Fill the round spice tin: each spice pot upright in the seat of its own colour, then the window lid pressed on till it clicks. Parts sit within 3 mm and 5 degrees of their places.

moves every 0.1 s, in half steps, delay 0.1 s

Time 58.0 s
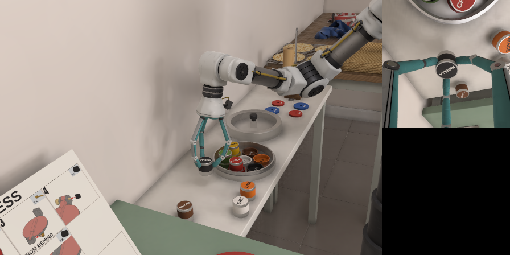C526 R504658514484597482531487406039t500475699i523513699m477513699e593621569

R630488550502492497500e572482632
R626492548502492497500e570466635
R618494545500492496500e569462622
R602500537500492496500e565472591
R578504526
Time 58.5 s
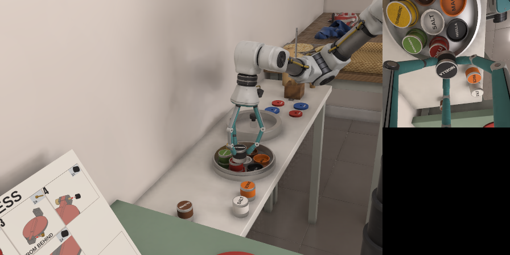C526 R530657525486597482535488407039t500475699i523513699m477513699e608617594

R550506515499496497500
R526504505
hold
Ri483491495m516492495
hold
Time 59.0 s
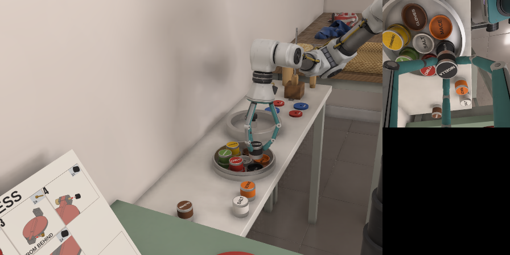C526 R539658528487597481537487408039t500475699i523513699m477514699e613616598

hold
hold
hold
R499498497
R498498496
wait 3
R501514498
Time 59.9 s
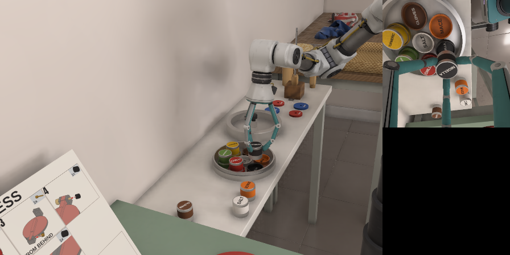C526 R538658528487597481537487408039t500475699i523513699m477514699e613616598

R500530500
R500546500
R500552500
R501546498
R501536498
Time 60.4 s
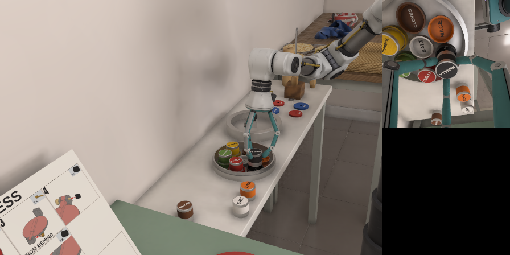C526 R538667528488597481537487408039t500475699i523513699m477514699e616618597

R499524497
R501520498
hold
hold
hold
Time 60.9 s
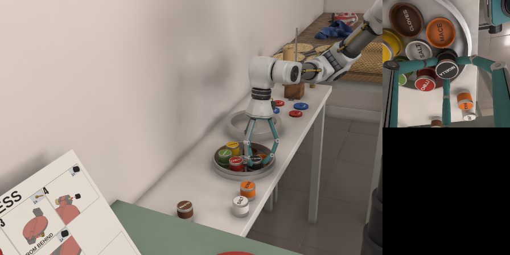C526 R538671528487597481537487408039t500475699i523514699m477514699e617619597

Rt500509498i487494497m512493497
Rt500503499i496498499m504498499
Rt500499500i501500500m499500500
Rt500499500i501500500m499501500
Rt500498500i501501500m499501500
Rt500498500i502501500m498501500
Rt500496500i503502500m497502500
Rt500496500i502501500m498501500
Rt500497500i502501500m498501500
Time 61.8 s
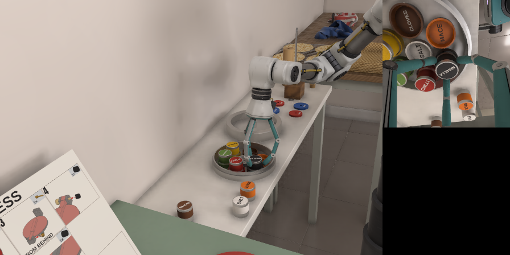C526 R538671528488597481537487408049t500470699i527516699m473516699e617619597

Rt500498500m499500500
R500496496
R500482496
R499464494
R496442483503504499500
R489430465505508496500
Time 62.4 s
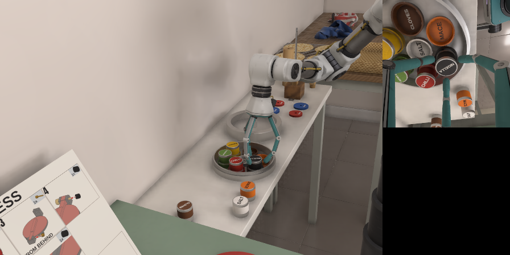C526 R538666528487597482537487408052t500468699i528517699m472516699e615618597

R481440429508518491500e405480459
R470460398513526487500e374460445
R464484378517532485500e355442433
R463498372518534483500e356430424
R467510384517532485500e373430424
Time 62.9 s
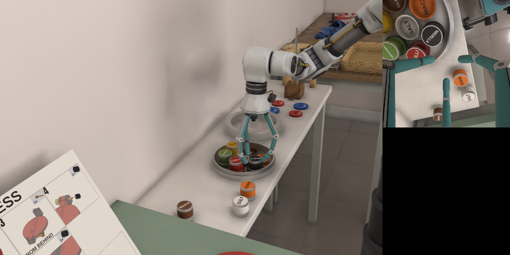C526 R532659509494600492519494402052t500468699i528517699m472516699e590610584

R472514399513528487500e403448421
R479518425510520492500e440472433
R487516449506514494500
R494512472
hold
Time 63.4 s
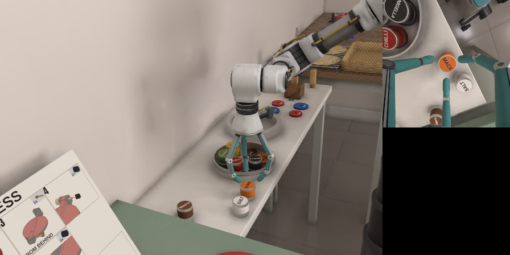C526 R528663494500600501504501400052t500468699i528517699m472516699e576604570

hold
hold
R501514498
R501530498499502502500
R501542498
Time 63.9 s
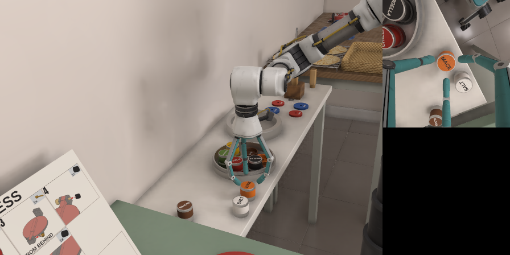C526 R528665494500600500503500400052t500468699i528517699m472516699e577604570

R501542498
R501528498500500500500
hold
hold
hold
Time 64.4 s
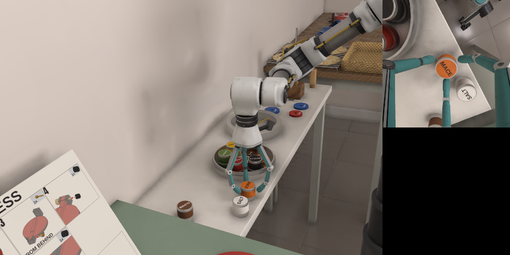C526 R528671494500600500503500400051t500468699i528516699m472516699e578607570

Rt500501500i498499500m502499500
Rt500504500i496498500m504498500
hold
Rt500504500i496497500m504498500
Rt500503500i497497500m504498500
Rt500503500i497498500m503498500
Rt500501500
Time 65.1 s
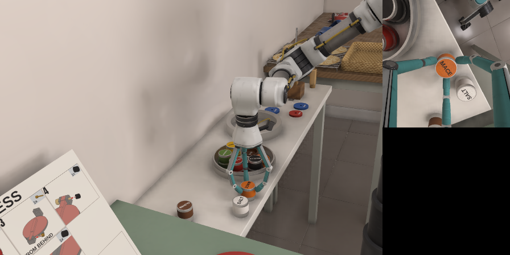C526 R528671494500600500503500400041t500473699i524513699m477514700e578607570

Rt500506499i491495498m508495498
Rt500511497i484491495m515491495
Rt500513496i483490494m517490494
R501496498
R502484501
R505466508t500512497
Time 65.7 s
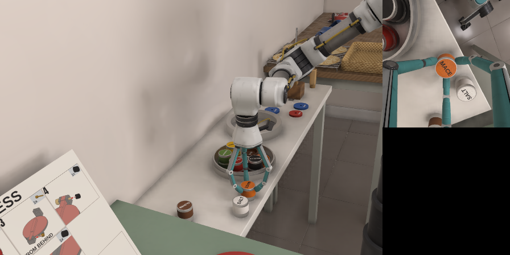C526 R528670494500600500503500400038t500474698i522513699m478513699e578606570

R512446529500502500500
R522434555e501456569
R533436583500504500500e510444596
R538442600500506500500e518426616
R543456611501506498500e537440616
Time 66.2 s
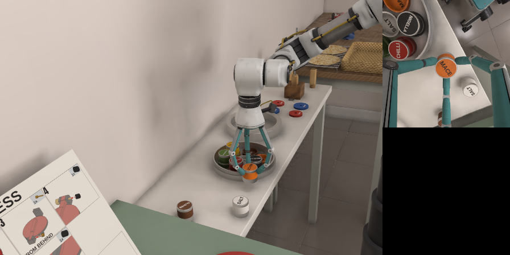C526 R532659506499600499501499400038t500474698i522513699m478513699e579598584

R545464615501506498500e553452610
R547476616501506498500
R545482615501508498500
R543494608
R537502595501506498500
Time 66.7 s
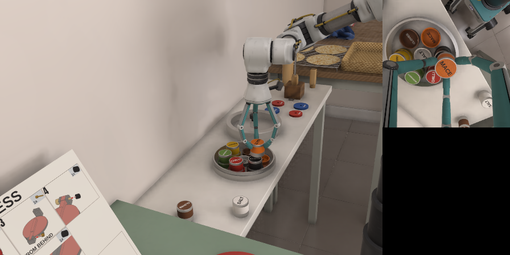C526 R541654531499600500496500400038t500474698i522513699m478513699e593591606

R528514568
R518518542
R510514518
R503506507
hold
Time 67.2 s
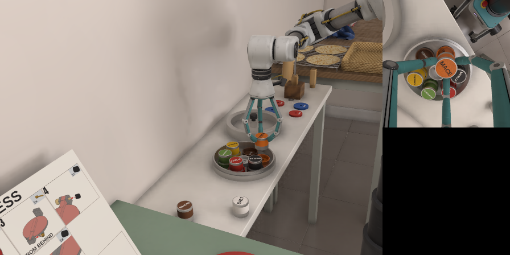C526 R545656541500600500494500400038t500474698i522513699m478513699e601590613

hold
hold
R500514496
R500530496
R500548496
R500552496
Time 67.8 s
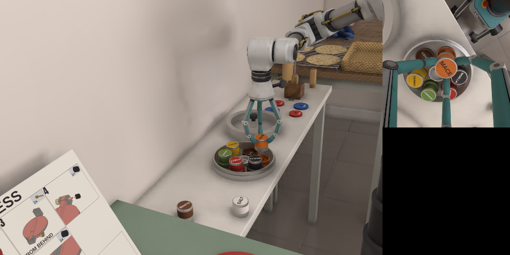C526 R545660541500600500494500400038t500474698i522513699m478513699e602592612

R501546498
R501534498499502502500
R501526498
R501520498
R501512498
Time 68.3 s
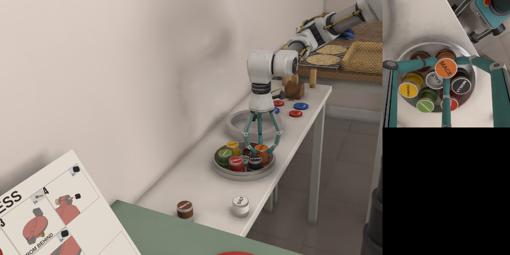C526 R545669541500600500494500400038t500474698i522513699m478513699e604595611

hold
R502500497
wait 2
Rt500506499i492495498m508495498
Rt500501500i500500501m501500500
Rt500499500i501501500m499501500
Rt500499500i501501500m499501500
Rt500498500i502501500m499501500
Rt500497500i502501500m498501500
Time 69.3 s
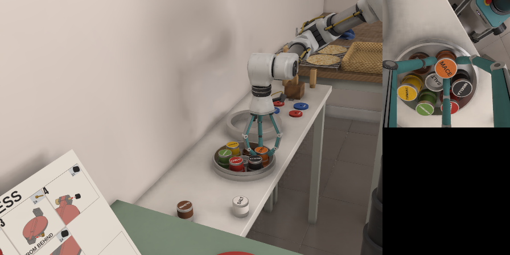C526 R545670541500600499494499400044t500471699i524514700m476515699e604596611

Rt500497500i503501500m497501500
Ri503502500m497502500
Rt500499500m497501500
Rt500499501i502501500
R501488498t500499501
R501470498
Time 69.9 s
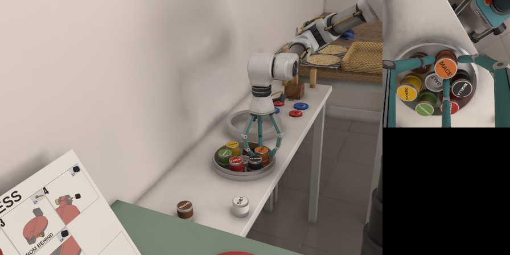C526 R545670541500600499494499400052t500468700i528516700m472516699e604596611

R495448482500498500500t500499500
R484432454
R471434422501496498500
R462450393501496498500
R455470374501496498500
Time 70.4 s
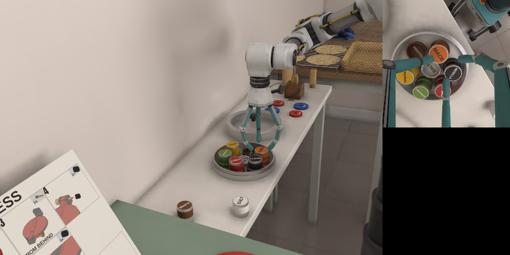C526 R541658531500600499495499400053t500467700i528516700m472516699e594593605

R451486364500494500500
R450494363502494501500
R450500363502494501500
R451506364
R451510364500496500500
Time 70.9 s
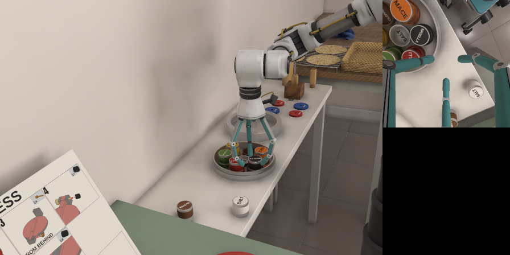C526 R531657502501600501499501400053t500467700i528516700m472516699e575595581

R454514368499494502500
R457516378
R465520399499496502500
R474520426
R484518454499498502500
